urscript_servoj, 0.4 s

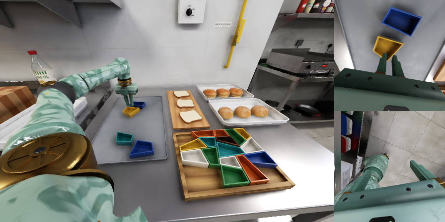R joints 170 72 -129 128 -104 125 -172, 348 -329 1088, 0 0 -100, -1 -100 0, 110. L joints 95 92 -78 75 129 -117 -113, 374 667 950, 1 -1 -100, 71 -70 2, 15. Torso joints 250. Base. Head 50 34. Camera 161 68 1303, 53 64 -56, 77 -64 0
servoj([2.9654, 1.2629, -2.2581, 2.2283, -1.8099, 2.1860, -3.0071]) # right
rq_move(0) # right
servoj([1.6548, 1.6136, -1.3548, 1.3062, 2.2502, -2.0422, -1.9735]) # left
rq_move(220) # left
set_torso([0.250])
set_base([0.000, 0.000, 0.0000])
set_head([0.8777, 0.5921])

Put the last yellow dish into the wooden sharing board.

servoj([1.6380, 1.6057, -1.3562, 1.1387, 2.2112, -2.0095, -2.3549]) # left
set_base([0.000, 0.000, -0.0002])
